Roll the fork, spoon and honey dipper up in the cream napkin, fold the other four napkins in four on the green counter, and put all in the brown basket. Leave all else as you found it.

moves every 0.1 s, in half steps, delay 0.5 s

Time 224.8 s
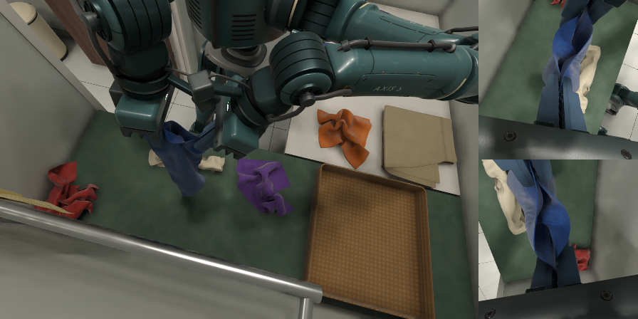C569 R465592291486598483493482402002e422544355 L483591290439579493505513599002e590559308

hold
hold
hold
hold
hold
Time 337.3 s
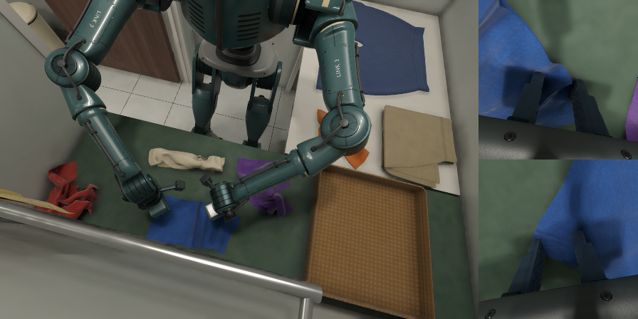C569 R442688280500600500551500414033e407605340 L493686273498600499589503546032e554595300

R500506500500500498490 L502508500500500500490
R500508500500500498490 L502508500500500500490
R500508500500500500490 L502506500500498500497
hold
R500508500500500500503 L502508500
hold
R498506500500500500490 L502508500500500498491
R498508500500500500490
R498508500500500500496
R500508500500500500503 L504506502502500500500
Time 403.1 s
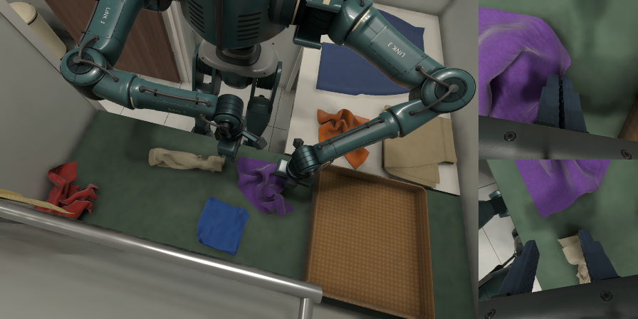C569 R501660315509600497470500404046e423597332 L546680297500600500595500469002e607589322

L522460490500470498500
L524462492500470498500
L524462492500470500500
L524464490500470500500
L524466488500470500500
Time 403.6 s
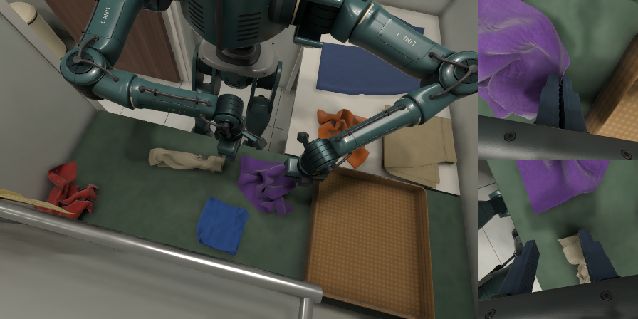C569 R501660315509600497470500404046e423597332 L551667295500600500600500495002e613586328

L526468488500470500500
L526472488500472500500
L524476488500474500500
L522480490500476498500
L516484492500482498500
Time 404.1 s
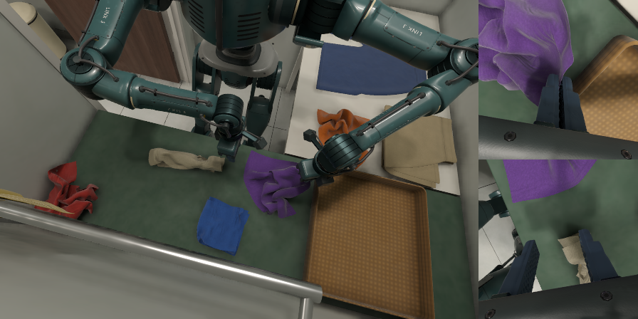C569 R501660315509600497470500404046e423597332 L558657292500600500597500523002e617584334

L512490494500488500500
L506496496
hold
L500500500
hold
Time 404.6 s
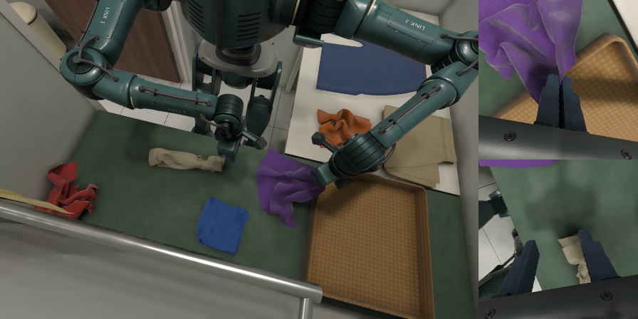C569 R501660315509600497470500404046e423597332 L564651290501600500589500545002e619583338

R502500500 L500500500
R514502504500496498500 L498500498
R528504508500492496497 L498498496
R544508512498486494500 L496498492
R554512515498482492500 L496498490
R558516515498480492500 L494500490
R558518511498480492500 L494498490e490488488
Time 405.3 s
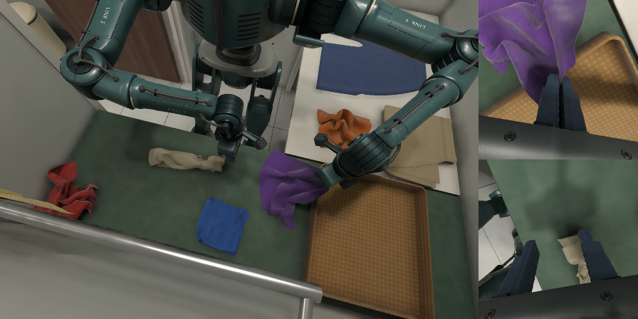C569 R501660315509600497471500404046e424597332 L565650289500600500588500547002e620583339

R554520509500480492500 L494498490e492490488
R552522508500482492500 L494500490
R550526506498482492500 L494502492
R548530504498482494500 L492500490
R546534502500484494500 L492500490
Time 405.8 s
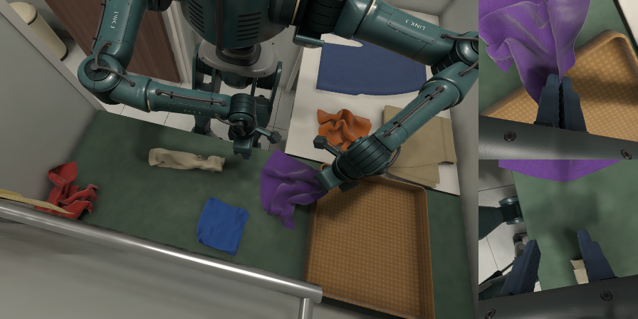C569 R514663319515599498486500401043e433601331 L563650287500600500588500547002e618582336

R544538502500484494500 L494500490
R540538502500486496500 L494500490
R532534500500488496500 L494500492
R524526498500490496500 L496502494
R516518498500494498500 L498502496
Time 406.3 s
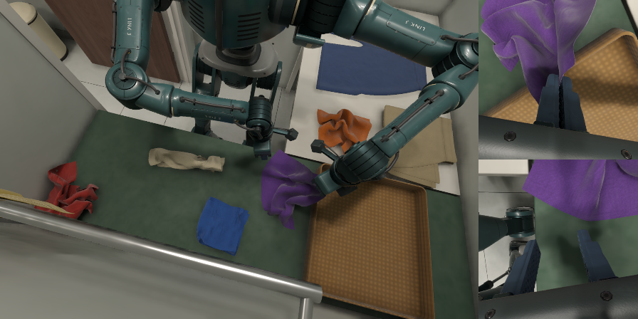C569 R528670320522598501503500400043e444607332 L561650284500600500588500547002e616581333

R508510500 L498500498
hold
hold
hold
R500504498 L496502502
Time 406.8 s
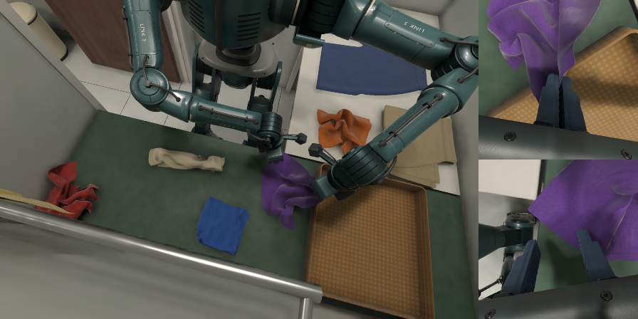C569 R537679321525597504515500401043e452612335 L560650282500600500588500547002e615581331

R502508496500498500500 L490504504
R504514496 L484506508
R504516496 L480506510
R502516496e506502502 L480506508
R502516496e506500502 L482504508
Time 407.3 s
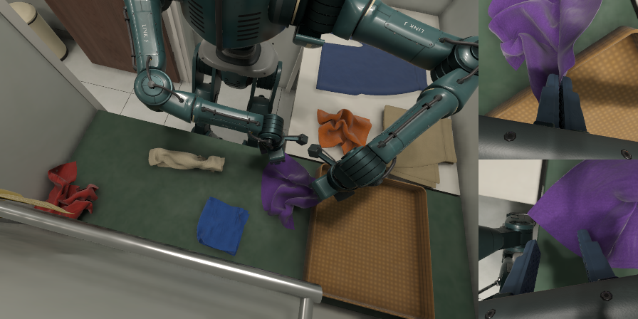C569 R538680320525597504515500401043e452613335 L559650282500600500588500547002e615581331

R504512496 L486504506
R502508500 L492504504
L496502502
R500500500
hold
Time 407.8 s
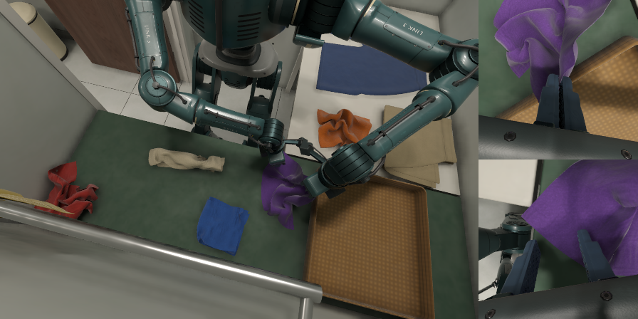C569 R538684319525597504516500401043e454614336 L555651284500600500588500547002e613581329

hold
hold
R500502500
R500504500
R500506500
R500506500
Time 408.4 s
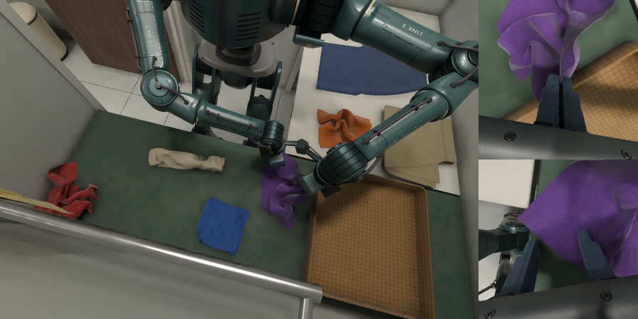C569 R539685319525597504516500401043e455614336 L553652285500600500588500547002e613581328

R500506500
R500506500
R500506500
R500506498
R500500500
hold
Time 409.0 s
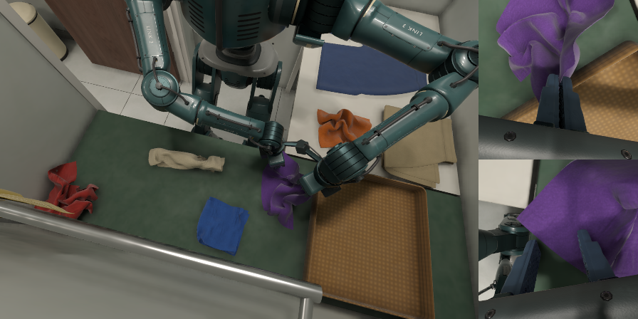C569 R539687319525597504516500401043e455615336 L553652285500600500588500547002e613581328

hold
hold
hold
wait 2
R496500498
R490502498500502502500
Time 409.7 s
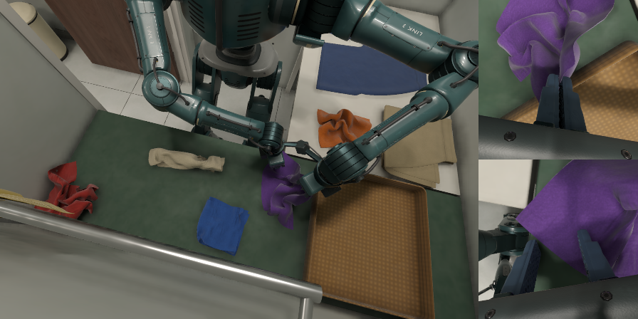C569 R539687319525597504516500401043e455615337 L553652285500600500588500547002e613581328

R482502498498502506500
R476504496498504508500
R472504496500504510500
R470506496500504510500
R470506496500504510500
R468506496498504510500
R472506496498506508500
R474506496500504508497
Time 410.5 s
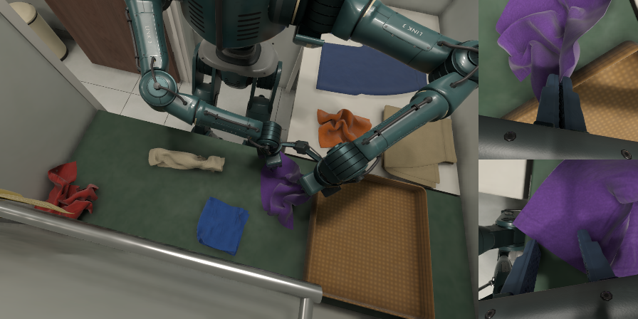C569 R535687319522598503514500401043e453614336 L553652285500600500588500547002e613581328

R478506498502504508496
R484504500
R490504500500502504503
R494504500500500502500
hold
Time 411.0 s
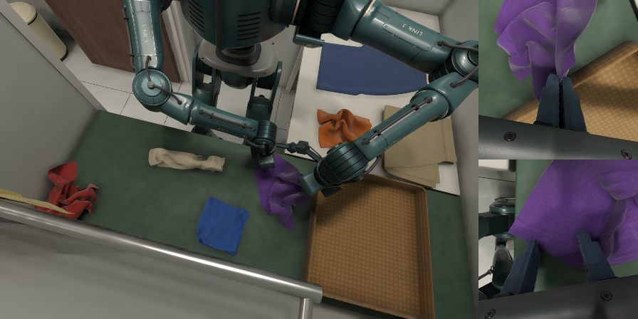C569 R528688318514599500510499400042e450613335 L553652285500600500588500547002e613581328

hold
hold
hold
R500498502
R500492502502500502500
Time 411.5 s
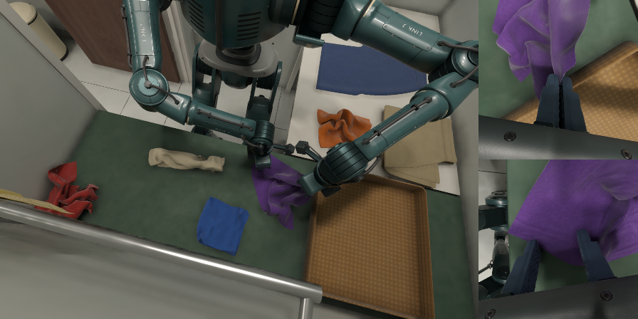C569 R525688317511599500509499400042e449612334 L553652285500600500588500547002e613581328

R502488504
R506490504502500502500
R512494508500498502500
R516498510500494504500
R516502512500494504500
R516502514500496502500
R514502512
R512500508500498502500
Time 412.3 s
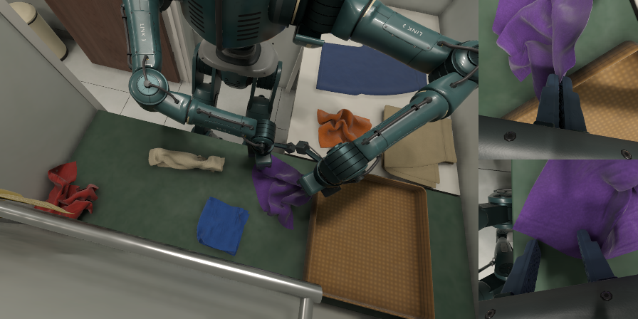C569 R525686318509600501509501400042e450611334 L553652285500600500588500547002e613581328

R508500504
hold
hold
hold
R500502500
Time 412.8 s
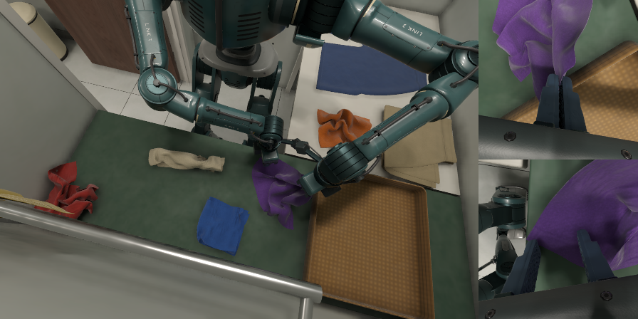C569 R530686321507600502513501401042e455612335 L553652285500600500588500547002e613581328

R500504498
R500506498
R502506498
R502506500
R502506500
R500506500
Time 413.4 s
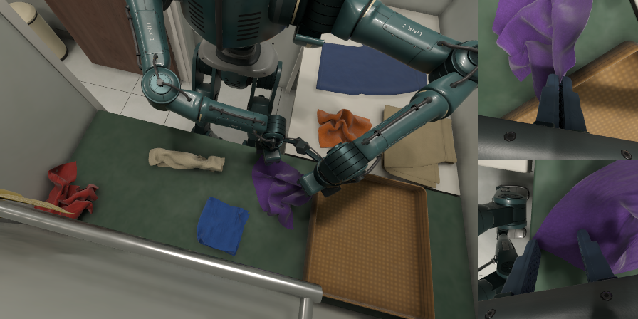C569 R530686322506600502513501401042e456612335 L553652285500600500588500547002e613581328

R500504500
R500500500
hold
hold
hold
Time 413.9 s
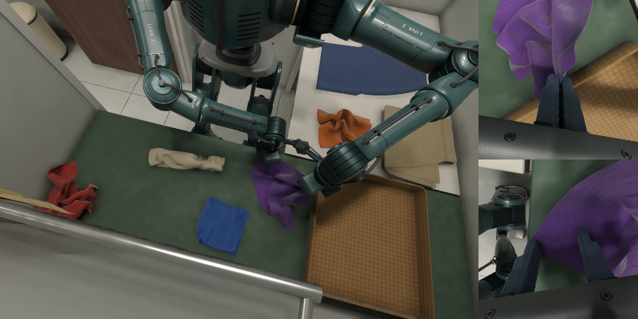C569 R531688321506600502513501401042e457613336 L553652285500600500588500547002e613581328

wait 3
R500502500
R500504500
hold
R500504500500500500493
hold
R500506500
hold
R500504500500500500495
hold
R500506498
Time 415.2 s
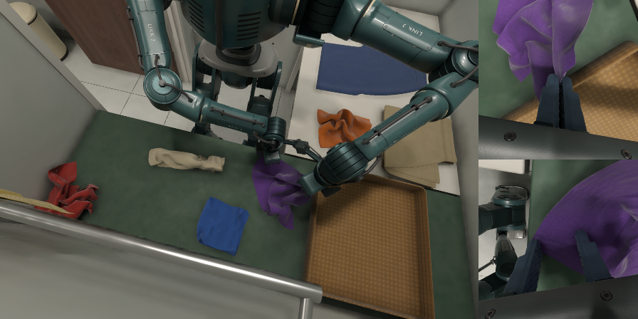C569 R531688321506600502513501401035e457613336 L553652285500600500588500547002e613581328

hold
R500504498500500500495
hold
hold
hold
R500506500500500500495
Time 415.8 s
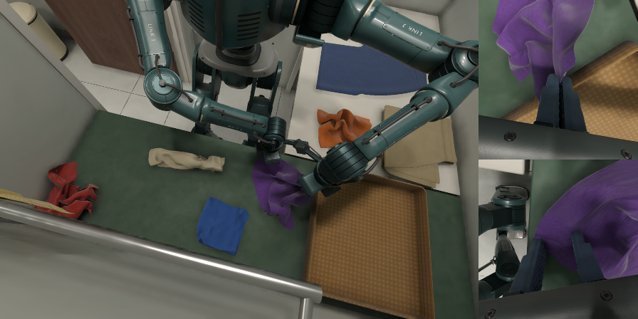C569 R531688321506600502513501401031e457613336 L553652285500600500588500547002e613581328

hold
R498504500
hold
R500506500500500500495
hold
hold
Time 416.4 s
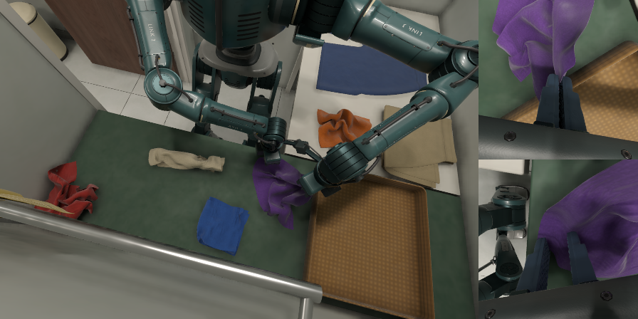C569 R531688321506600502513501401021e457613336 L553652285500600500588500547002e613581328

R498504498
R498504498500500500494
hold
R500506500
hold
R500504500500500500495
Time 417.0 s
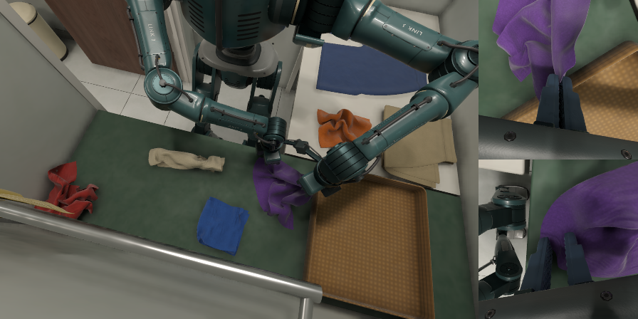C569 R531688321506600502514501401016e457613336 L553652285500600500588500547002e613581328

R500504500500500500495
R500506498
hold
hold
R498504500
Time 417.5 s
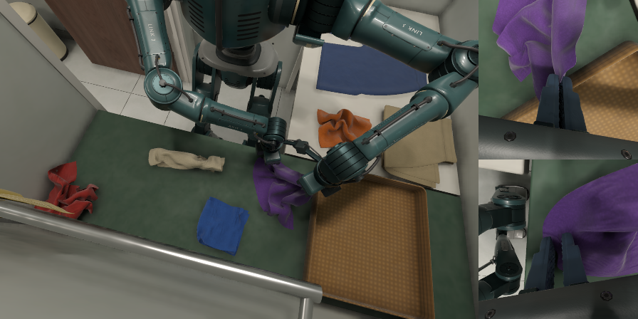C569 R531688321506600502514501401002e457613336 L553652285500600500588500547002e613581328

hold
hold
hold
R500506498
hold
R498506500
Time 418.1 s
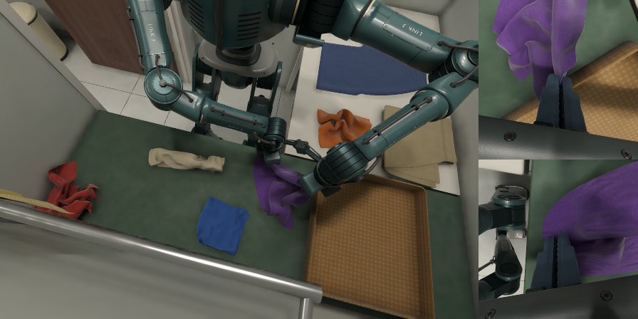C569 R531688321506600502514501401002e457613336 L553652285500600500588500547002e613581328

hold
hold
R498504500
hold
hold
R498506500
hold
hold
hold
hold
R498504500
hold
hold
R498506500
hold
hold
hold
hold
R498504500
hold
hold
R498506500
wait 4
R498504500
hold
hold
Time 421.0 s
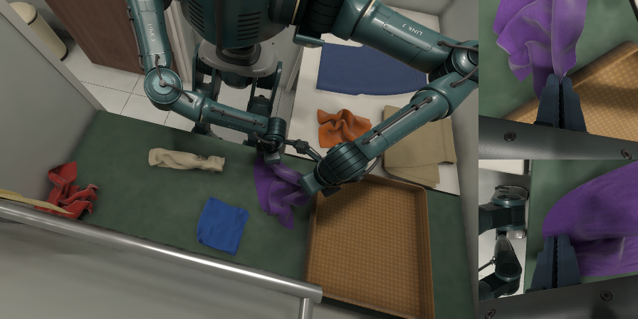C569 R531688321506600502514501401002e457613336 L553652285500600500588500547002e613581328

R498506500
hold
hold
hold
hold
R498504500
hold
hold
R498506500
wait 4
R498504500
hold
hold
R494492498500502498500 L500494500502496500500
R486478496500504498500 L500488500502492502500
R480458496500504496500 L500480500504488504500
R476446496500504496500 L500476502506484504500
R472440492500506496500 L498474502506484504500
R472440492500506494500 L498472504506484504500
R472440492502506494500 L500470504506482504500
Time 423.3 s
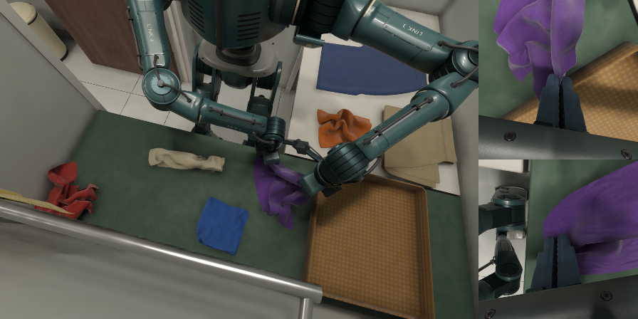C569 R529686320507600501512500401002e454612335 L553651285500600501587500549002e613581328

R474442492502506496500 L500470502506482504500
R472444490500506498500e466464492 L500470502504482504500
R472442490500504496500 L500470504504482504500
R470440488500504498500 L500468504504482504500
R470442488500504498500 L498468504504480504500
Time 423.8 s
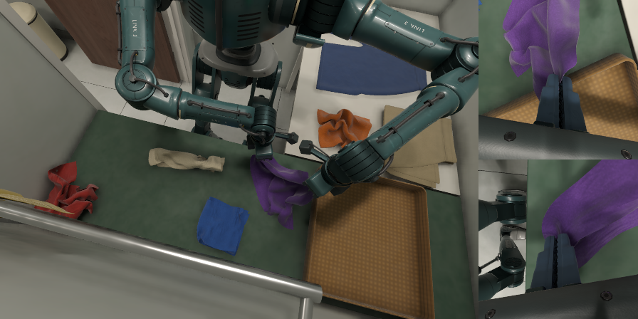C569 R522670319512599501507500400002e442605332 L553643286495600506578500562002e614580330

R470444488500506498500 L498466506504480504500
R468444488 L500466508504482506500
R468442486502504500500 L500466508504482506500
R468442486502504500500 L500464508504480504500
R470444486500504498500 L498464508504480504500
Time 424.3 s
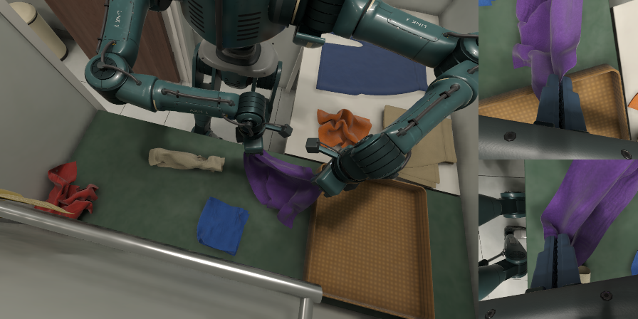C569 R514653316515599500503500400002e433597331 L553635286490599508566501575002e615579332

R470444486500504498500 L498464510504480504500
R470444486500504500500 L500464508502482504500
R472444484500506500500 L500464508502482506500
R472446484500506498500e480468506 L500466510504480506500
R474446484 L498464510502480506500
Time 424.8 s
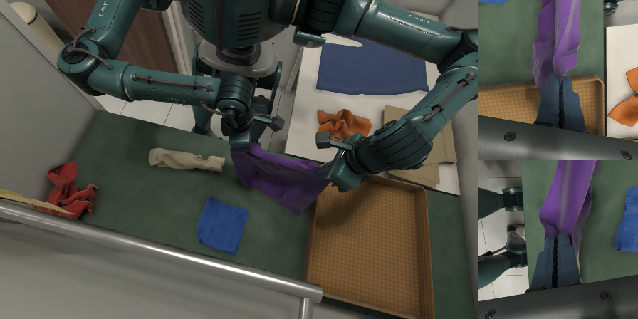C569 R506638312517599500498500400002e424589331 L553625289483598509551501586002e617578335

R474448484498502498500 L498464510500480506500
R478448484496504498500 L496466512500480508500
R478448482496504498500 L492466510498478508500
R478450484496502498500 L490466512498478508500
R480456484496502498500 L492468512498482508500
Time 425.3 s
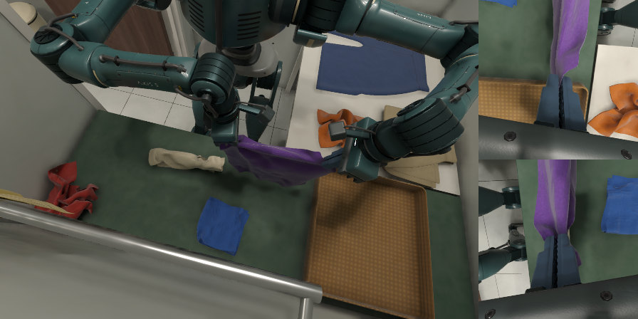C569 R498622308518598499494500400002e419582333 L553615291476597508535501594002e619577338

R484462486496502500500 L494474510498484506500
R490470490 L496480508500488504500
R492480494498502500500 L496486506500492504500
R494490496
hold
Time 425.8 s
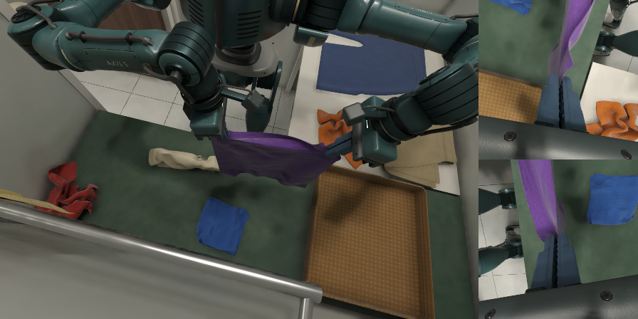C569 R492609303520598495492496400002e415576334 L551606295468595501516504599002e621577342

L502500498
hold
R500500500
hold
hold
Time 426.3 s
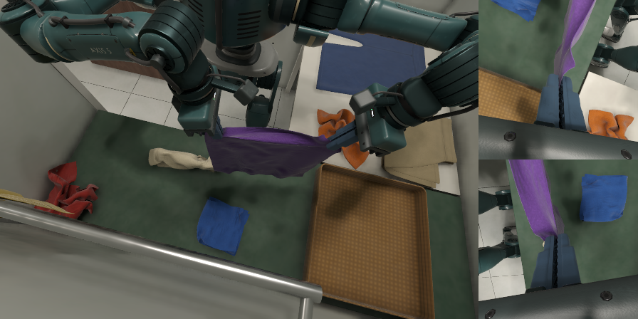C569 R490604301521598493490495401002e414573335 L549602296465594498509505599002e622577343

hold
hold
hold
hold
hold
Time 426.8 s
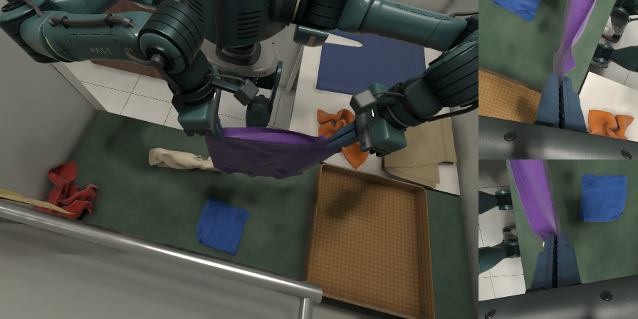C569 R490604301521598493490495401002e414573335 L550602296465594498509505599002e622577343

hold
hold
B500500497
B498500485
B495500467
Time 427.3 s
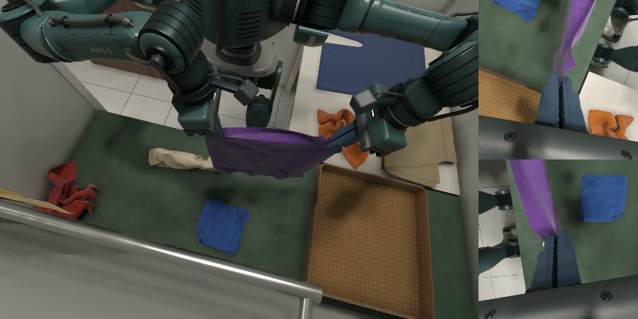C569 R490604301521598493490495401002e414573335 L550602296465594498509505599002e622577343

B492500452
B491500443
B492501443
B493501453
B495500467
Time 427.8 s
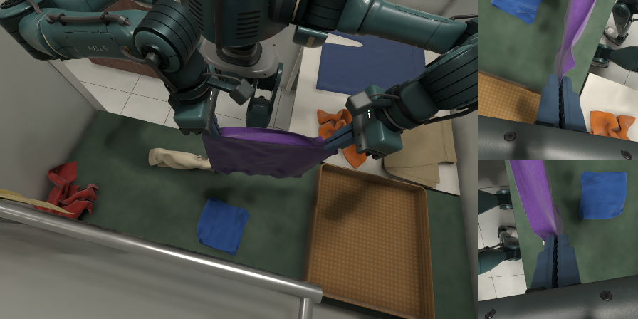C569 R486604303520598492486495401002e412573340 L545602294465594500514505599002e619577339

B498500485
hold
hold
hold
hold
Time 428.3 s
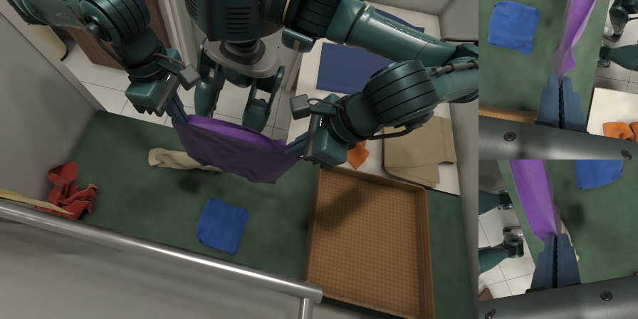C569 R469604311518598488468495405002e403573361 L525602292466594507532505595002e607577322

hold
hold
R500500500 L500500500
hold
hold
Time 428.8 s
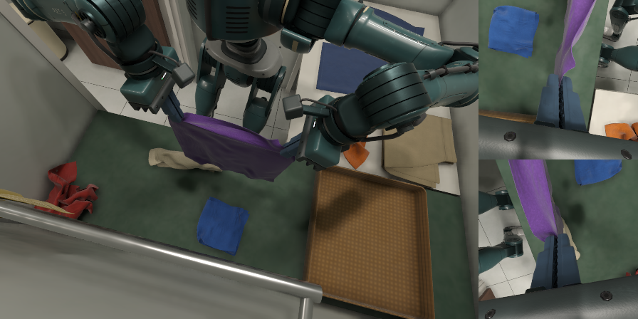C569 R469604311518598488468495406002e403573361 L525602292466594507532505595002e606577321

hold
hold
hold
hold
hold
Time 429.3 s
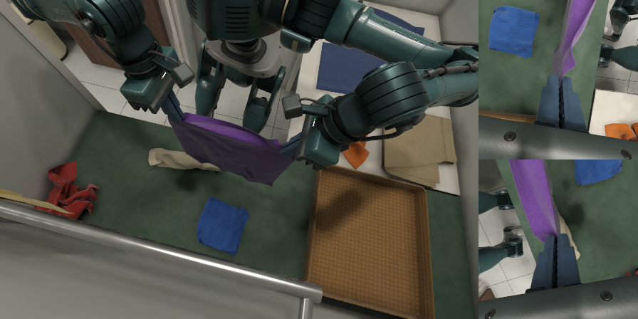C569 R469604311518598488467495406002e403573361 L525602292466594507532505595002e606577321

hold
hold
hold
hold
R488500498502500502500 L488500500
